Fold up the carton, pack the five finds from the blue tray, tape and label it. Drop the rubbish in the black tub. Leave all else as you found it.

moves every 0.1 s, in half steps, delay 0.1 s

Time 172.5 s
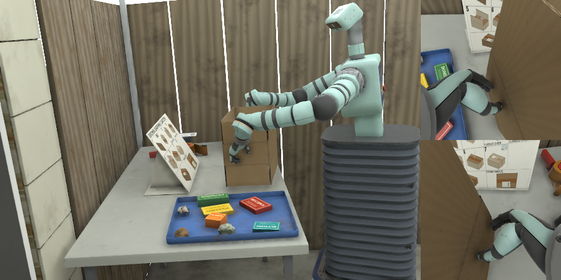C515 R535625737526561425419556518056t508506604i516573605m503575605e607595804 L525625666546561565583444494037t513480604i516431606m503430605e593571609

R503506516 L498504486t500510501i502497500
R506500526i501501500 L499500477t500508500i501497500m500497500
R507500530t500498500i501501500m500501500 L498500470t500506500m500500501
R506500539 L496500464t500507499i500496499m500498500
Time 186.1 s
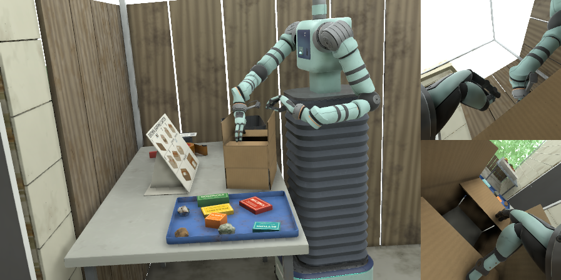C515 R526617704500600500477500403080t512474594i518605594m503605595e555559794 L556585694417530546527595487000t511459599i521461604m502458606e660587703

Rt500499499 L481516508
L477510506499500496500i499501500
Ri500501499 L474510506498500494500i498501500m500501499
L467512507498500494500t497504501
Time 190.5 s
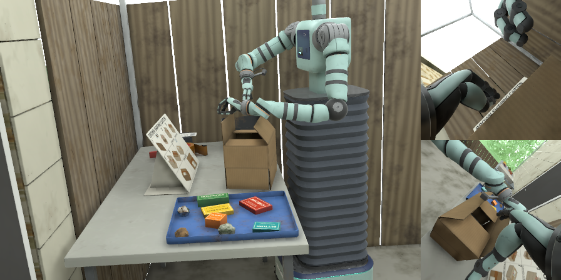C515 R538585736500600500477500403080t513470591i518609591m503609593e542550832 L506589708429558539551581472000t509463600i518463604m503457606e621588676

L532510491
L532512491499500498500
L533514493499500496500
L533516493496500493500
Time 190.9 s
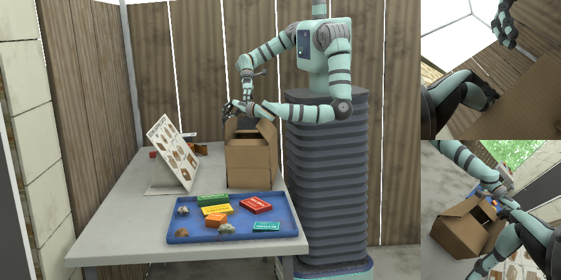C515 R538585736500600500477500403080t513470591i518609591m503609593e542550832 L512590706429559538552581472000t509461600i518463603m503456606e626588676

L536520493494502490500
L536528493492502481500
L533534496487500475500
L530540498486500470500i500498501
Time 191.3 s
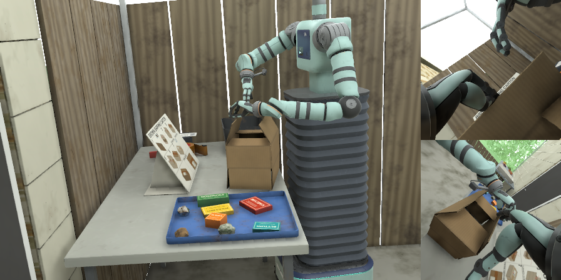C515 R538585736500600500477500403080t513470591i518609591m503609593e542550832 L519593704435567535559574468000t508459599i518463604m503455607e632584668

L524546501485502466500
L522546498480500464500
L524542491480500464500i500499500
L522544489483500467500
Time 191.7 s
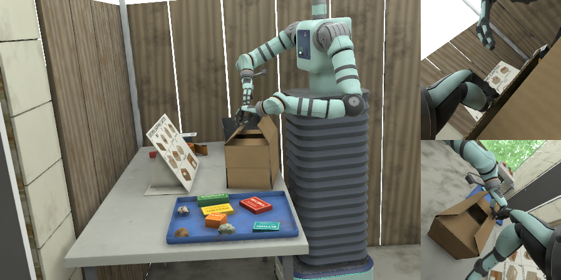C515 R538585736500600500477500403080t513470591i518609591m503609593e542550832 L526601703453585525574553459000t508461599i518462604m503456606e633583666

L518548493486500470500i500501499m500506498
L510540497490500479500t501499501i499504499m500506498
L504524499
L499498498t502497501i499502500m501504498
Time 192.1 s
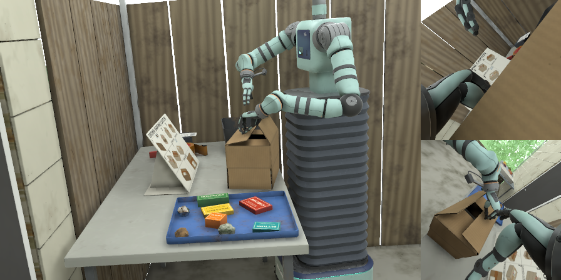C515 R538585736500600500477500403080t513470591i518609591m503609593e542550832 L530610701472595516583532455000t508463600i518462604m503457606e631582665

L493472501499500498500t503496500i499502499
L483456504t503495499i499503499m501504497e473498496
L474454506t503498500m501506497
L464450510t503498500
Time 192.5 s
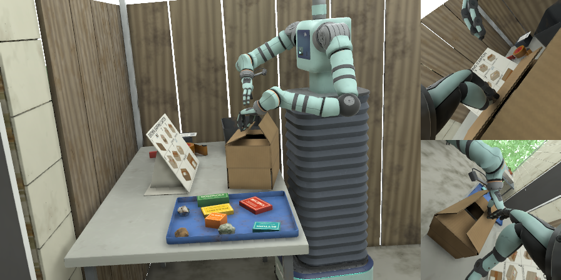C515 R538585736500600500477500403080t513470591i518609591m503609593e542550832 L528604702473595515583531455000t509462601i517462604m503457606e627582664

L451448513
L464440510t504497500i500501500m500504498
L497430503t504495499i500502499m500504497
L514444498t505494499i500503499m500505497e493486482
